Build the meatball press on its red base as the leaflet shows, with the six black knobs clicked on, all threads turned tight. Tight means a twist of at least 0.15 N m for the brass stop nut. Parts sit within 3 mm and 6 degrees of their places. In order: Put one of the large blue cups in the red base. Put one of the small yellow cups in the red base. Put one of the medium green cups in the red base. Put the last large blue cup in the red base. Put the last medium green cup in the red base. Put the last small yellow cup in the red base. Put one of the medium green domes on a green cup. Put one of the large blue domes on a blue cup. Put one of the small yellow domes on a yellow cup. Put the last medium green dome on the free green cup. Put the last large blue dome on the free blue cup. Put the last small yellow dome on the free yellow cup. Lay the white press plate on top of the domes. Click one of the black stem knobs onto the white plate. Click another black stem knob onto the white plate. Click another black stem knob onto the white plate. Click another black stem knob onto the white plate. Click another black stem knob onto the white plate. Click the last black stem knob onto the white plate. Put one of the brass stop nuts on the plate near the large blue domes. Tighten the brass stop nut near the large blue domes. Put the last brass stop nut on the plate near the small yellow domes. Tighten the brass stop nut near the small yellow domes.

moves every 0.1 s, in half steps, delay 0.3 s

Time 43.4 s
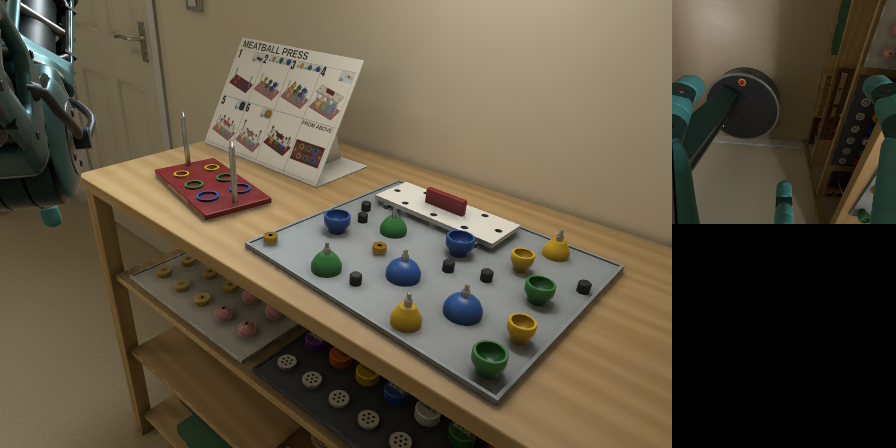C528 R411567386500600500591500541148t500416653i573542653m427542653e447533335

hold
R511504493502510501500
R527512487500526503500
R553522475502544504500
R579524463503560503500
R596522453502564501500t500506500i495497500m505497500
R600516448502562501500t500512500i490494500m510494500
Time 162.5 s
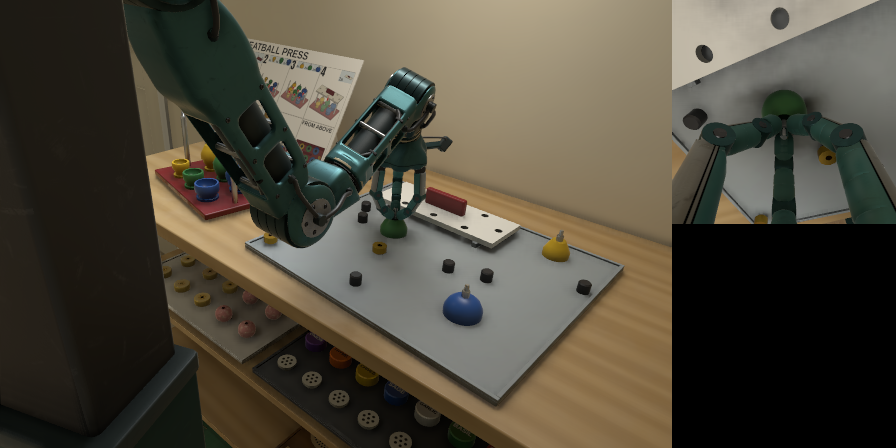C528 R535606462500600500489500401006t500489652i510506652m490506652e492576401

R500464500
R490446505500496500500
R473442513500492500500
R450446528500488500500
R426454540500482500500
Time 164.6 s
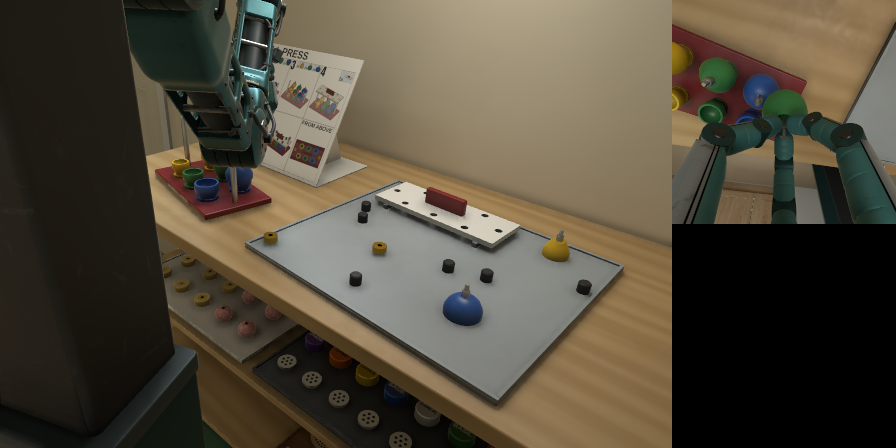C528 R458578499501600501553500415006t500489652i510506652m490506652e464561432

R416542512500480503500m518488487
R447544507502486501500m518488487
R475532502t500514493m518488488
R493516499500498500500m518488488
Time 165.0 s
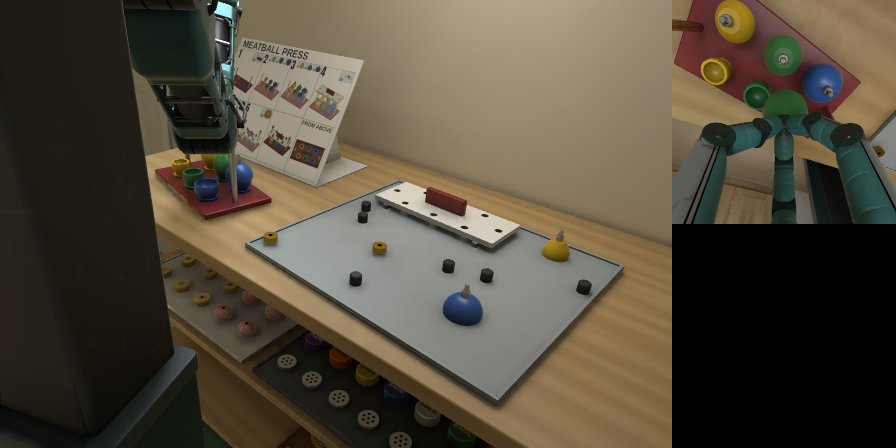C528 R436584503500600500569500427006t500489652i510506652m491505652e455559433

R500504500t500510496i488493493m513491492
Rt500510495m513491492
R500500500502500501500m513491492
Rm513491492
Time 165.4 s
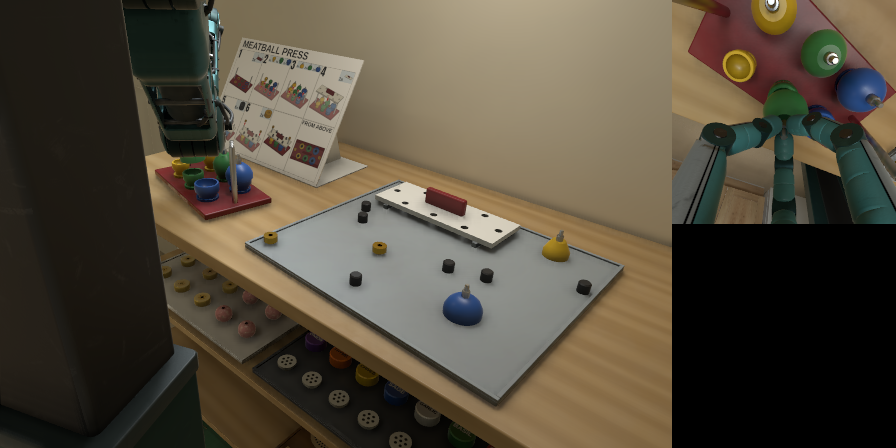C528 R431589503500600500572500430006t500489652i510506652m491505652e453559433

Ri488492493m513491492
R502504501499500502500i488492493m513491492
R502514501498500506500i488492493m513491492
R500520503498500509500i488492492m513491491
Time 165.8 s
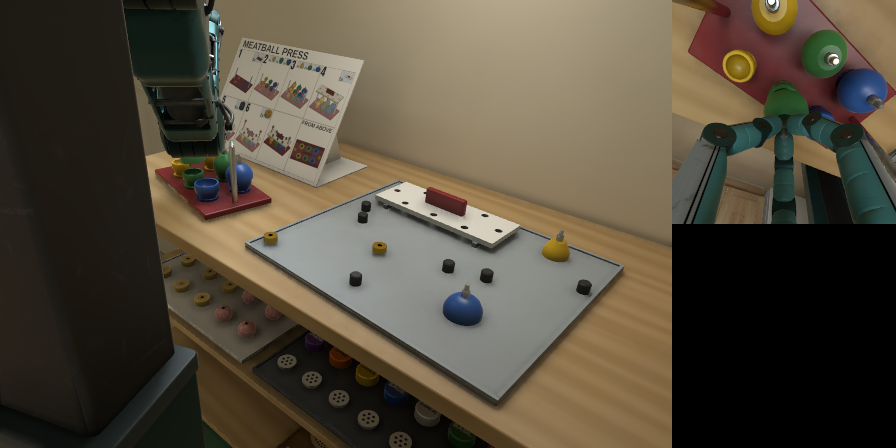C528 R431589504500600500572500430006t500489652i510506652m490506652e453560432

R500524503497500510500i488492492m513491491
R502520501i488492492m513490491
R500514500500500503500i488492493m513491492
R498510499i488492493m513490492
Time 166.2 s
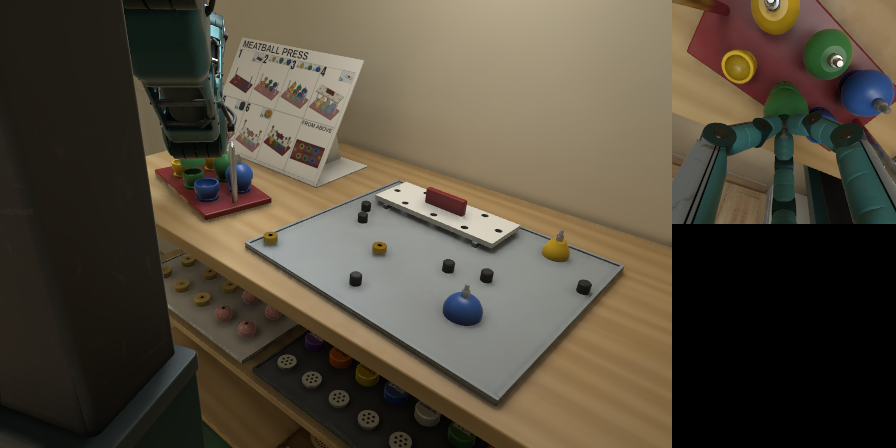C528 R431592504496600499572502430006t500489652i510506652m490506652e455560432

R500510500i488492493m513490492
R500510500i488492493m513490492
R500510500i488492492m513490491
R500508500i488492492m513490491
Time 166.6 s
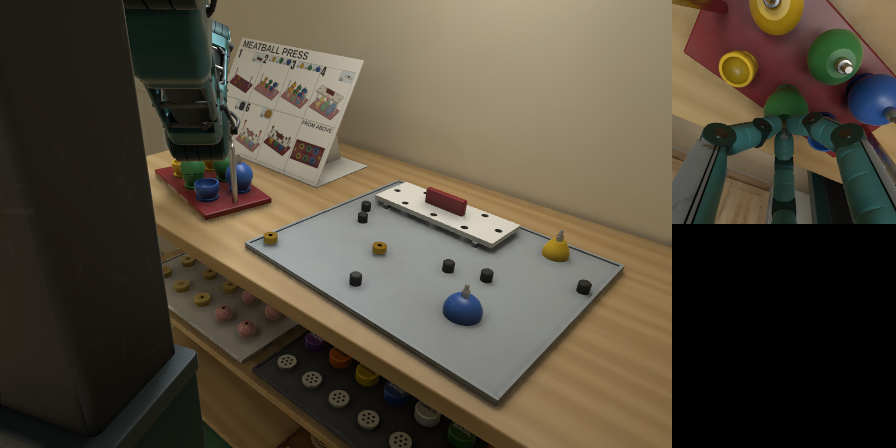C528 R431595504494600498572503430006t500489652i510506652m490506652e455561431

Ri488492492m513490491
Ri489492493m513490491
Ri489492493m513490491
Ri489492493m513490491
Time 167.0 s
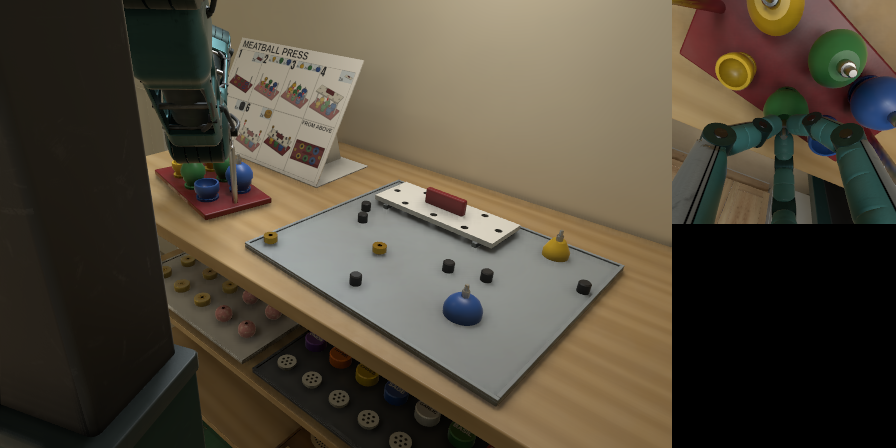C528 R431597504493600498572503430006t500489652i510506652m490506652e456561431

Rt500505498i494496497m507495496
Rt500501500i499500500m501500500
Rt500499500i501500500m499500500
Rt500498500i501501500m499501500
R500502500t500498499i502501499m499501499
Rt500497500i503502500m498501500
Rt500495500i506504501m495503500
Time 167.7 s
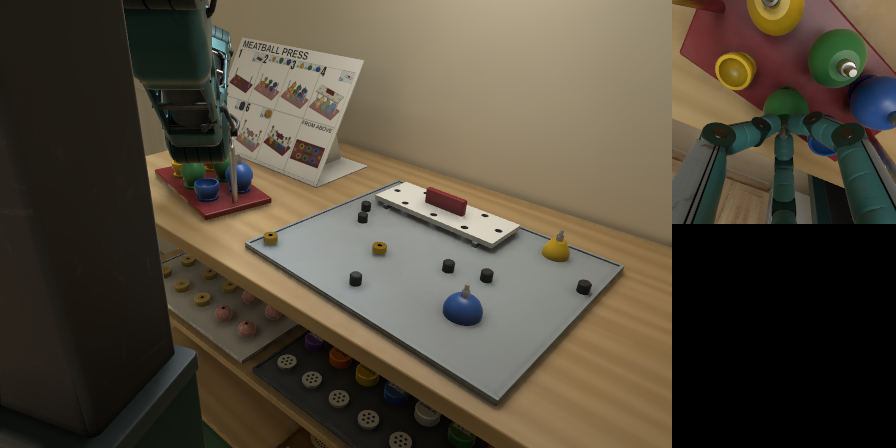C528 R431597504493600498572504430010t500487653i511507652m489507653e455561431

Ri507504501
Ri507504501
Ri506503501
R500490500i501501501
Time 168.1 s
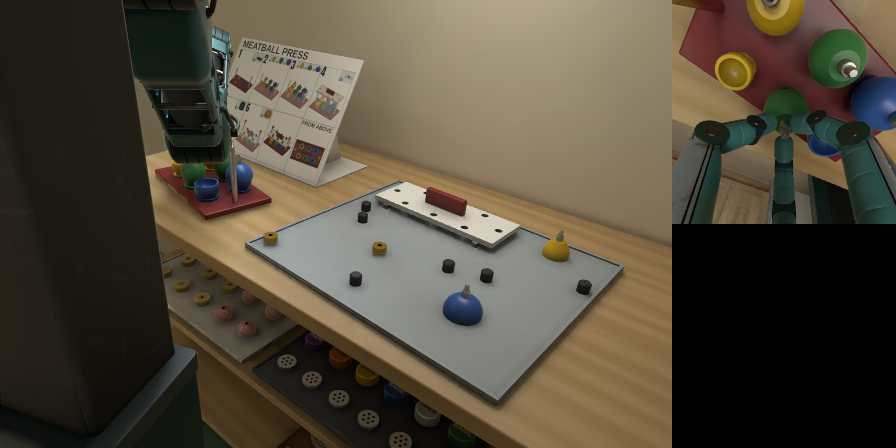C528 R431597504494600498572503430019t500482653i515509652m485509653e456562431

R500468500i498499500
R510448501500502500500i497498500
R525440498500506500500
R552442495500514500500t500499500i499500500m499501500
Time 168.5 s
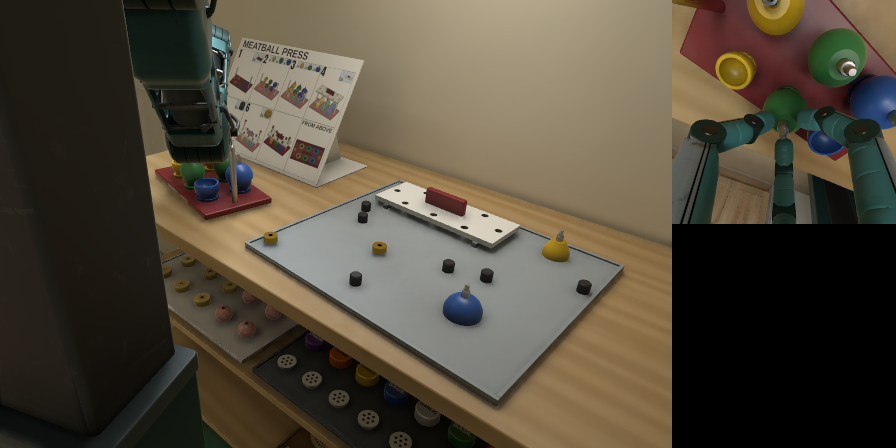C528 R431595504494600498572503430023t500481653i519511653m483510653e455561432

R577450490498520499500
R597462483498526499500t500499500
R602472477498528499500
R602480467498528499500
